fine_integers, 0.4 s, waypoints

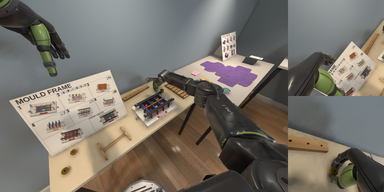R 712 -315 16, 3 -1 -100, 99 -15 3, 19, tips 14 29 125, 24 63 126, 7 63 125, -10 40 63, -21 39 57. L 443 127 424, 0 0 -100, -100 0 0, 96, tips 15 12 123, 21 -106 124, 4 -106 125, -13 -107 122, -28 -104 102. Base. Camera 102 -25 550, 70 -22 -68, -29 -96 0
71162,-31457,1562,23601,20316,199,1897,1428,2881,12453,2445,6252,12576,656,6305,12517,-969,4028,6282,-2073,3888,5673,44282,12691,42419,22216,-22192,-28,9600,1507,1198,12309,2109,-10566,12423,399,-10620,12530,-1253,-10689,12155,-2813,-10438,10221,0,0,0

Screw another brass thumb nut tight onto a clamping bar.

70869,-32414,5562,22552,21504,195,397,1620,3799,12247,2254,5662,12381,638,5832,12357,-962,4024,5795,-1973,3888,5373,44317,12668,42456,22220,-22195,-15,9600,1508,1197,12310,2109,-10566,12424,399,-10620,12530,-1253,-10689,12155,-2813,-10438,10221,-10,20,-2
